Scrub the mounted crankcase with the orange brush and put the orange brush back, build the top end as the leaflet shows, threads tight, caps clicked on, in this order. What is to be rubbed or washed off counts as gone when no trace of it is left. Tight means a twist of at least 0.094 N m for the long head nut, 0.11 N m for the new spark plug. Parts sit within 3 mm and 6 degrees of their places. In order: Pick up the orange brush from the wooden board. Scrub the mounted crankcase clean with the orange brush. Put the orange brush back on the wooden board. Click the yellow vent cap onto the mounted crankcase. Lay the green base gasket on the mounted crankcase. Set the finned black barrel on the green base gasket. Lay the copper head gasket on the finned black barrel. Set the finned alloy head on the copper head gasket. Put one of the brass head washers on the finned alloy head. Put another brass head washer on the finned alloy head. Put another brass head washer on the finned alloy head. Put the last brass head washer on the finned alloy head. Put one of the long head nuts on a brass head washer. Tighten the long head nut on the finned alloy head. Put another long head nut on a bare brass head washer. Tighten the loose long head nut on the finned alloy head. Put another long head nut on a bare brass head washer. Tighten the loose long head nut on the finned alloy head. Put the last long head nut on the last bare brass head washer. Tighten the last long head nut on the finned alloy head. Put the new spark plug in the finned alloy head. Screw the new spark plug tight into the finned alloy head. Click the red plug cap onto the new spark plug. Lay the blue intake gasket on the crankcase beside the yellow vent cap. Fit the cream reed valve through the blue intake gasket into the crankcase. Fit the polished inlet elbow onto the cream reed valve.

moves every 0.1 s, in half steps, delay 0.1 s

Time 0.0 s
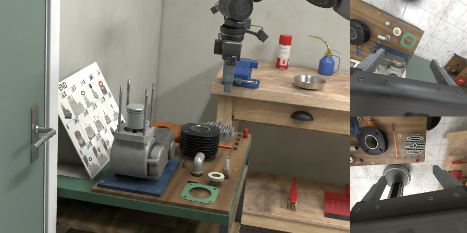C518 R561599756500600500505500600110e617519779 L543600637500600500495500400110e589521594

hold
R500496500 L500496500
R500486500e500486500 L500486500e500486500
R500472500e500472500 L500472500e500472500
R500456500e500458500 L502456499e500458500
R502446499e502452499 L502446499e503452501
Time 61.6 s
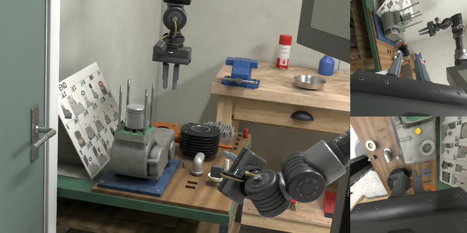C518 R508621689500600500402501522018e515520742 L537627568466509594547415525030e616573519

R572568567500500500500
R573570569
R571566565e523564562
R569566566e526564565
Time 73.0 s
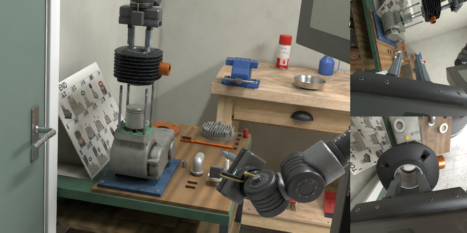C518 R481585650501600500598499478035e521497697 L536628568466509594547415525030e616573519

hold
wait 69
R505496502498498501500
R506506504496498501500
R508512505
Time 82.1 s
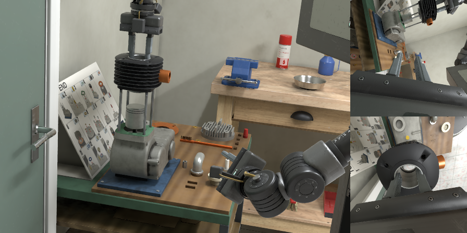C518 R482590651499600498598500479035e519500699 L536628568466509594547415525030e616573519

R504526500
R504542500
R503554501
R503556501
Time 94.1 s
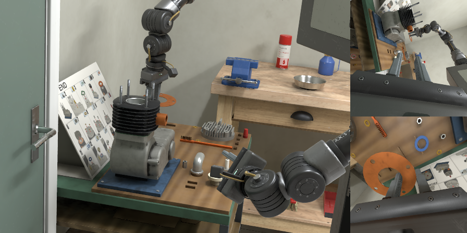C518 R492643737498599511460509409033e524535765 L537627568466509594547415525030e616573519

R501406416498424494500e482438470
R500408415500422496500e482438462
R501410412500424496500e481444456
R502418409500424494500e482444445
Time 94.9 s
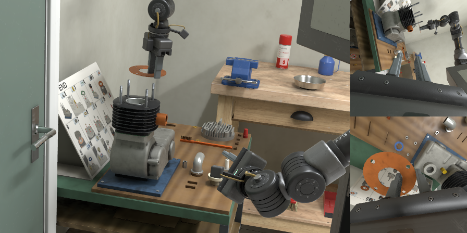C518 R492611701496600505559506420033e517514746 L537627568466509593547415525030e616573519

R501456384499424496500
R501462382499424496500
R500462380499424496500e494466398
R500462380499424496500e500466391
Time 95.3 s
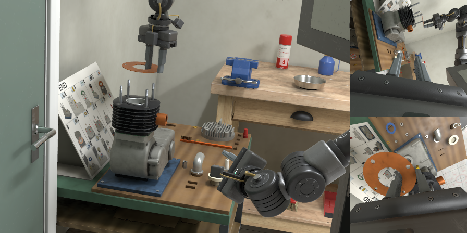C518 R492603682496600502588504453033e515510732 L537627568466509594547415525030e616573519

R502464386499428496500e505470393
R503472399499434496500
R502484420499448498500
R501498446499464498500
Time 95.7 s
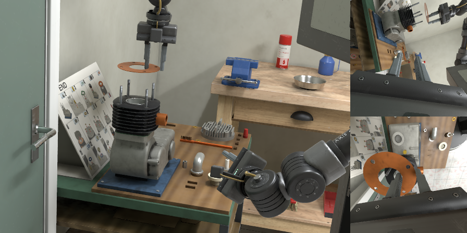C518 R492596658499600500600501505033e516503708 L537627568466509594547415525030e616573519

R501512474500482500500
R499518492498494501500
R500518500
R499512503
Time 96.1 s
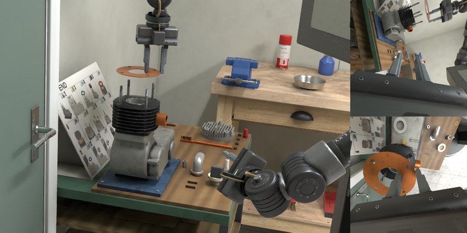C518 R493598652500600500599500517033e517505704 L537627568466509594547415525030e616573519

R500504500
hold
hold
hold
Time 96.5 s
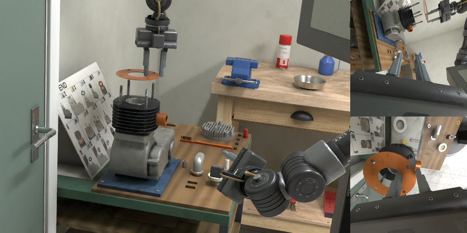C518 R492600652500600500599500517033e516506705 L537627568466509594547415525030e616573519

hold
R501504502
R501512502
R503522501500498500500
R500528500
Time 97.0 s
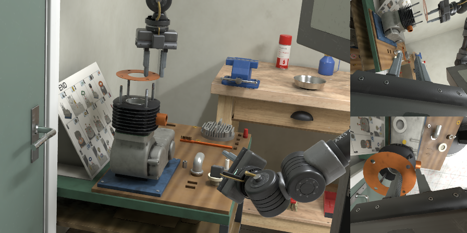C518 R493601653500600500599500517033e516506705 L537627568466509594547415525030e616573519

R500530500
R501530502
R501536502
R501546502
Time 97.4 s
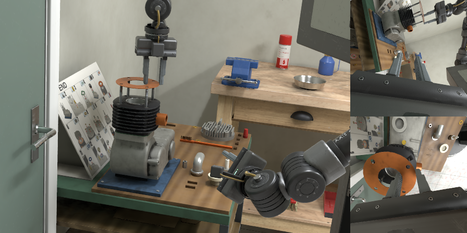C518 R493607653500600500598500518033e515511704 L537627568466509594547415525030e616573519

R501552502
R500550500
R500538500
R500522500
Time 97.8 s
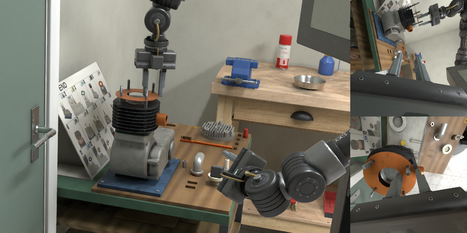C518 R493616653500600500598500518033e514517703 L537627568466509594547415525030e616573519

R501508502
hold
hold
hold
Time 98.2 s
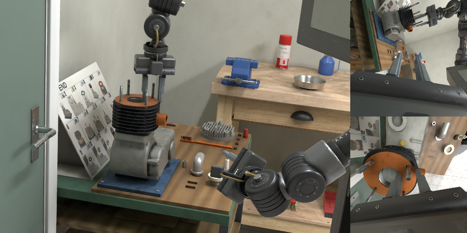C518 R493619653500600500598500518033e514519702 L537627568466509594547415525030e616573519

R501502502500500500511
hold
hold
R503502501
R503500501
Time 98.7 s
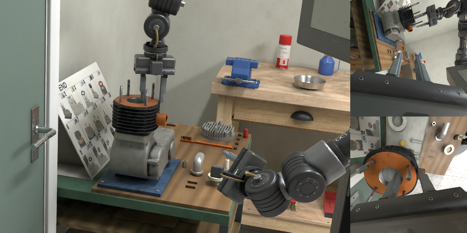C518 R493619653500600500598500518044e514519702 L537627568466509594547415525030e616573519

R500490500
R500474500
R500448500
R503426501500500500480
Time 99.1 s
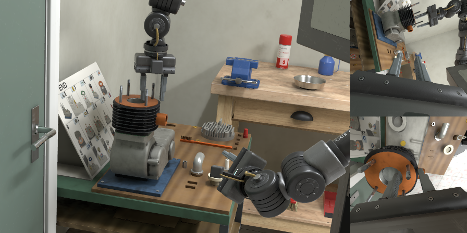C518 R493616653500600500598500518044e514516703 L537627568466509594547415525030e616573519

R501408502500502500500
R505408509500506500500
R519448533500508500500
R536498563502510499500e497486567
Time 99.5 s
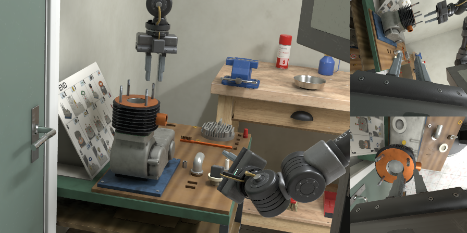C518 R493599654499600499599501515024e516505708 L537627568466509594547415525030e616573519

R547538585501510497500e492512582
R550550594499510498500e494520588
R553556596499510498500
R555554595500510500500
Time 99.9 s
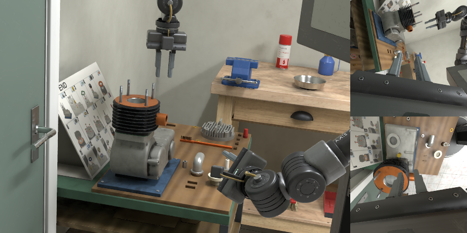C518 R501604667500600500600500510024e515507720 L537627568466509594547415525030e616573519

R555552590500510500500
R556554592500510500500
R554554593499512498500
R552554594499512498500e517552592
